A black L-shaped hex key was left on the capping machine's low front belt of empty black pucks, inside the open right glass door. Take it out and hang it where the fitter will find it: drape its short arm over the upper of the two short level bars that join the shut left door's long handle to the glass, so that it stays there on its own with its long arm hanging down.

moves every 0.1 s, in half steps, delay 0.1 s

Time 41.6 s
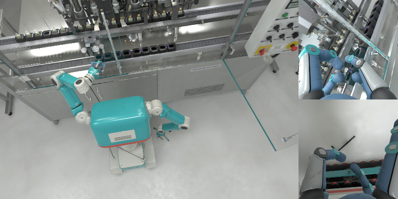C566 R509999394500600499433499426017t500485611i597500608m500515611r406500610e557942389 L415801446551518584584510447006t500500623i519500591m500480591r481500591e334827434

R487540508
R484550510500502500500
R482556511
R482556509500502500500
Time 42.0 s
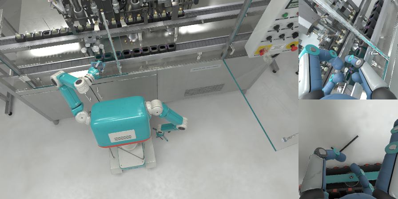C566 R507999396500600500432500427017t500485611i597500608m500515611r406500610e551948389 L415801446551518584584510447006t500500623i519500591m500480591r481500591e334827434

R484546510
R489532506
R495516503
hold
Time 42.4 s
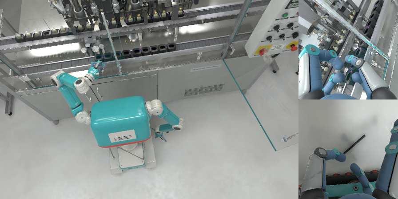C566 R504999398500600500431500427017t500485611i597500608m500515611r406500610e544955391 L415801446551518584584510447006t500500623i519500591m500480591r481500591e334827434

hold
hold
R500498500500502498500
R503508496
R510534489
